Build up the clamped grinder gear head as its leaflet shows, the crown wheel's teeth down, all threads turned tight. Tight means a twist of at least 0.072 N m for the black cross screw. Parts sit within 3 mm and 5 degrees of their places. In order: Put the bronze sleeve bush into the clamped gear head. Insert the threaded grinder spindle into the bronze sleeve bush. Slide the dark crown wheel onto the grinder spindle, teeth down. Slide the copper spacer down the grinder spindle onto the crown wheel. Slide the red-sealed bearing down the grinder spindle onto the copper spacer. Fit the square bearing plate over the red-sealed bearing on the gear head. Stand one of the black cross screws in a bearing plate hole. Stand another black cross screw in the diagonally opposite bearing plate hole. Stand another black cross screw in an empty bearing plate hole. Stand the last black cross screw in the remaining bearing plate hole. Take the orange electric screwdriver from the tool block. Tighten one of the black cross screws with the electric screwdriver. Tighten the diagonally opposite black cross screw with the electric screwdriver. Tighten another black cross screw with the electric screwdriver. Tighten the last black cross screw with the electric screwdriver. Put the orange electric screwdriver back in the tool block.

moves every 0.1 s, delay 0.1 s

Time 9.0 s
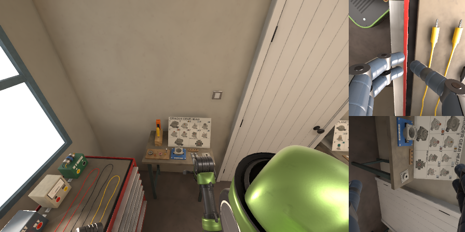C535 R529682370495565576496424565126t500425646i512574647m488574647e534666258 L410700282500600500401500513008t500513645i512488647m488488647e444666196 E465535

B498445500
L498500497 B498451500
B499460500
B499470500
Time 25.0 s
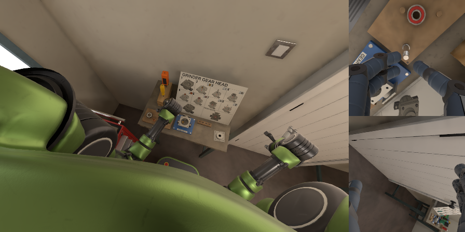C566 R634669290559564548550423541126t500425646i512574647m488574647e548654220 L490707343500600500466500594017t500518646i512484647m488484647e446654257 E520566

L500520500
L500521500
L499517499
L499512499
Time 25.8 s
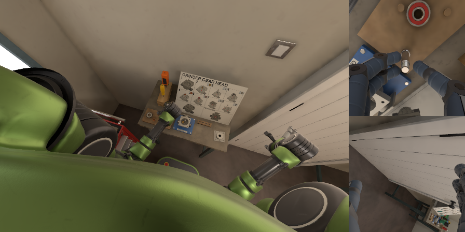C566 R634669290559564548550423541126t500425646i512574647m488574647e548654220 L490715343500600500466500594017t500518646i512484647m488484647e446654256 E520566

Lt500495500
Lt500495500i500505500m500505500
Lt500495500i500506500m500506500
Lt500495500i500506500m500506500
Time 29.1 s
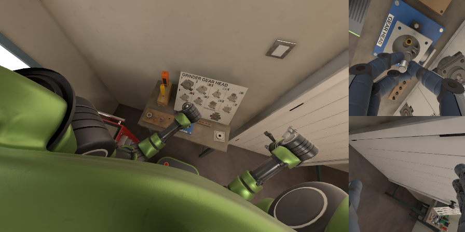C566 R634670290559564548550423541126t500425646i512574647m488574647e548654220 L518702333500600500491500600000t500507644i512488648m488502642e451655263 E520566

L496503501496500502500i500534479m500515490
L495504503494500503500i500535479
L495505503493500503500t500474484
L496504503494500503500
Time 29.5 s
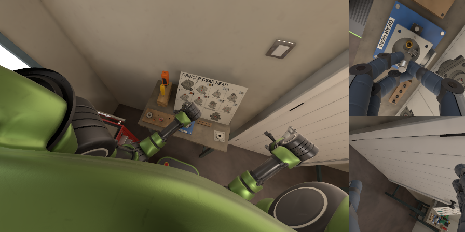C566 R634670290559564548550423541126t500425646i512574647m488574647e548654220 L517703334498600495491505599000t500507643i512488648m488504641e452655264 E520566

L496504502495500503500
L497503501496500502500
L497503500496500502500
L497503501497500502500
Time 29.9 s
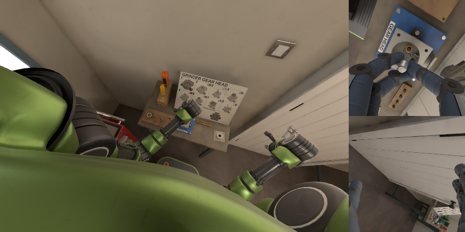C566 R634670290559564548550423541126t500425646i512574647m488574647e548654220 L515705334495599489491510599000t500507643i512488648m488504641e455654267 E520566

L497504500497500502500
L497507500
L498509500i500535478
L499509500
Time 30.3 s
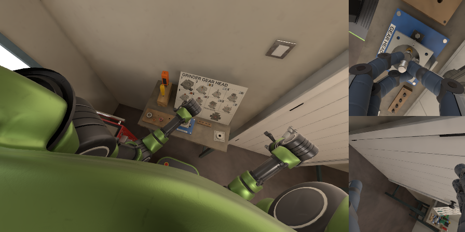C566 R634670290559564548550424541126t500425646i512574647m488574647e548654220 L515707335492599486490514599000t500507643i512488648m488504641e456654268 E520566

L500508499
L500507499
L500506499
L501505499
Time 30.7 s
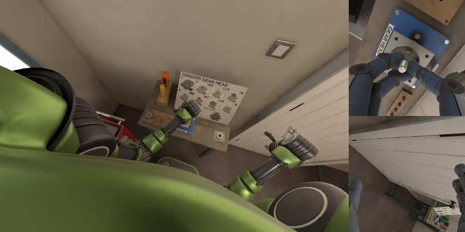C566 R634670290559564548550423541126t500425646i512574647m488574647e548654220 L515710335492599486491514599000t500507643i512488647m488504641e456654268 E520566

L502504498t500475485i500536477
L504502497
L505500497
L506499497
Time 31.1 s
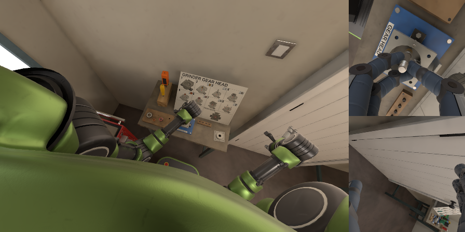C566 R634670290559564548550423541126t500425646i512574647m488574647e548654220 L516711334492599486490514599000t500507643i512488647m488504641e456654268 E520566

L505499497
L503500498
L500501499
L499502500
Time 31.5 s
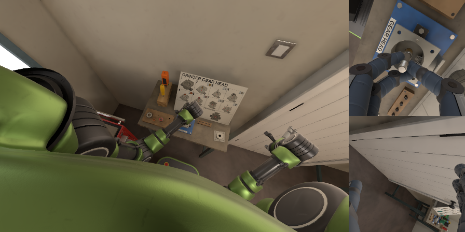C566 R634670290559564548550423541126t500425646i512574647m488574647e548654220 L517711334493599486490513599000t500507643i512488647m488504641e457654269 E520566

L498503500
L498503499
L498504499
L499504499
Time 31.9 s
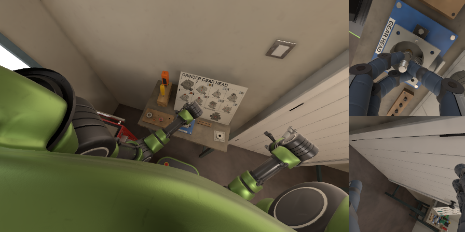C566 R634670290559564548550423541126t500425646i512574647m488574647e548654220 L517712334493599486490514599000t500507643i512488647m488504641e457654269 E520566

L499505499
L498506499t500476486i500536476
L498507498
L498507498
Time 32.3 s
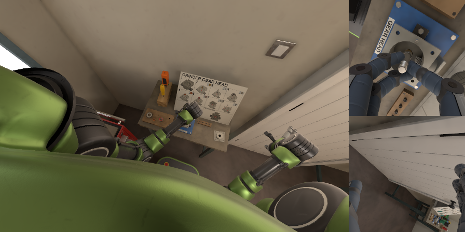C566 R634670290559564548550423541126t500425646i512574647m488574647e548654221 L517713334493599486491513599000t500507643i512488647m488504641e457654269 E520566

L498507498
L497506498499500501500
L497506498
hold
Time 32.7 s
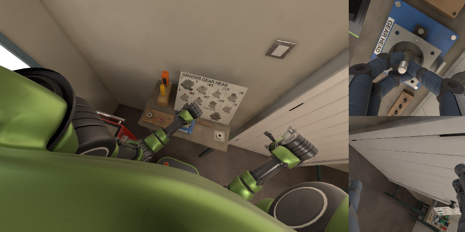C566 R634670290559564548550423541126t500425646i512574647m488574647e548654221 L518713334492599486490513599000t500506643i512488647m488504641e457654269 E520566

hold
L498504498
L498503498500500499500t500482491i500529484m500511494
L498501499t500494497i500511496m500504498
L498500499t500501500i500499500m500499500
